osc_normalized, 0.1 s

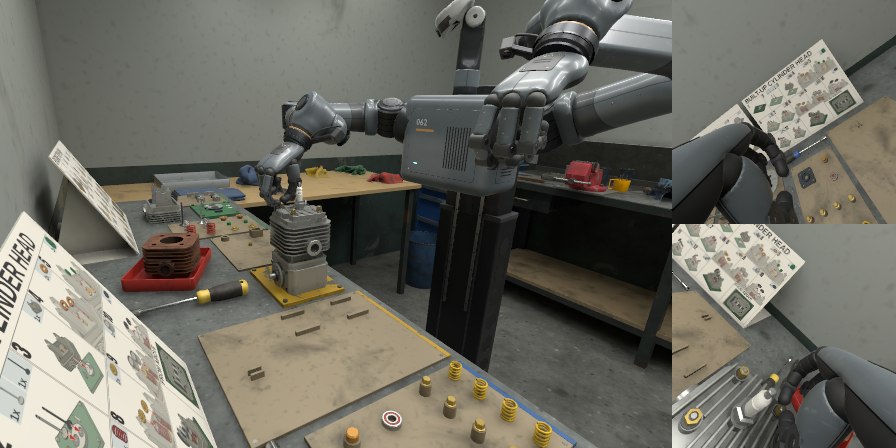R 572 -84 178, 0 0 -100, 100 3 0, 0, tips 16 36 107, 25 56 109, 6 44 65, -13 42 57. L 538 375 318, 0 0 -100, -100 0 0, 6, tips 17 -30 108, 25 -62 109, 6 -44 75, -13 -40 66. Base. Camera 977 584 379, -62 -73 -29, -77 64 4

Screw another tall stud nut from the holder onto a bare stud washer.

[-0.004, 0.001, 0.000, -0.001, -0.007, -0.177, 1.00, 0.000, 0.000, 0.000, 0.000, 0.000, 0.000, 0.000, 0.006, -0.009, 0.000, 0.000, 0.000, 0.000, 0.000, 0.000, 0.000, 0.000, 0.000, 0.88, 0.000, 0.000, 0.000, 0.000, 0.000, 0.000, 0.000, 0.000, 0.000, 0.000, 0.000, 0.000, 0.000, 0.000, 0.000]
